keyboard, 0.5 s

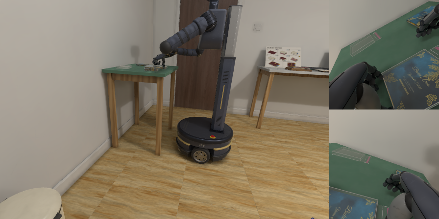R -68 144 1781, -39 87 -30, -91 -31 26, 83, tips 9 -5 123, 21 93 126, 4 93 125, -12 94 122, -28 95 107. L -44 157 1620, -1 98 18, 99 3 -12, 44, tips 12 -7 124, 13 -88 125, 6 -44 74, -10 -40 66, -21 -39 60. Base. Camera 956, 1 34 94, 100 -4 0

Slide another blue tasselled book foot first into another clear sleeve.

R> d1 r11 w5 k15 q6 j7 x4 thumb 5 5 1 L> d1 r50 w14 k12 j1 x1 thumb 3 1 1 index 3 2 1
